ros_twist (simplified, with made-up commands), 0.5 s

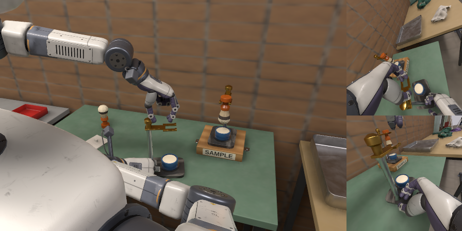R 525 159 31, 65 32 -69, 46 -89 1, 14, tips 15 32 125, 24 61 125, 6 62 125, -10 40 66, -21 39 59. L 555 108 219, 0 1 -100, -69 72 0, 33, tips 15 -23 124, 23 -71 126, 6 -71 126, -10 -40 66, -22 -39 60. Base. Camera -16 -255 584, 77 44 -47, 49 -87 -1

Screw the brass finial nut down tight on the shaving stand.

right_twist: {linear: {x: 0.000, y: 0.000, z: 0.000}, angular: {x: 0.00, y: 0.00, z: 0.00}}
right_gripper: {position: 0.019}
right_thumb: {thumb_x: 0.000, thumb_y: 0.000, thumb_z: 0.000}
right_index: {index_x: 0.000, index_y: 0.000, index_z: 0.000}
right_middle: {middle_x: 0.000, middle_y: 0.000, middle_z: 0.000}
right_ring: {ring_x: 0.000, ring_y: 0.000, ring_z: 0.000}
right_little: {little_x: 0.000, little_y: 0.000, little_z: 0.000}
left_twist: {linear: {x: 0.002, y: 0.037, z: 0.000}, angular: {x: 0.00, y: 0.00, z: 1.32}}
left_gripper: {position: 0.033}
left_thumb: {thumb_x: 0.000, thumb_y: 0.000, thumb_z: 0.000}
left_index: {index_x: 0.000, index_y: 0.000, index_z: 0.000}
left_middle: {middle_x: 0.000, middle_y: 0.000, middle_z: 0.000}
left_ring: {ring_x: 0.000, ring_y: 0.000, ring_z: 0.000}
left_little: {little_x: 0.000, little_y: 0.000, little_z: 0.000}
cmd_vel: {linear: {x: 0.000, y: 0.000}, angular: {z: 0.000}}
